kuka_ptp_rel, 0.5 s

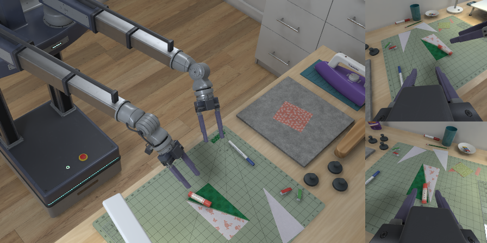R joints -12 209 195 3 -44 -4, 1002 45 115, 70 18 -69, 26 -97 0, 48. L joints 10 153 177 33 -52 -47, 933 221 124, 68 -32 -66, -42 -91 0, 49. Torso joints 651. Camera 1532 -551 1348, -45 46 -76, 69 73 3

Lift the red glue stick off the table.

R: PTP_REL {A1 0.00, A2 -1.3, A3 -1.3, A4 0.04, A5 1.12, A6 -0.04}
L: PTP_REL {A1 0.18, A2 -1.5, A3 -1.5, A4 1.20, A5 0.68, A6 -0.88}
SET_torso({t1 -50.1})
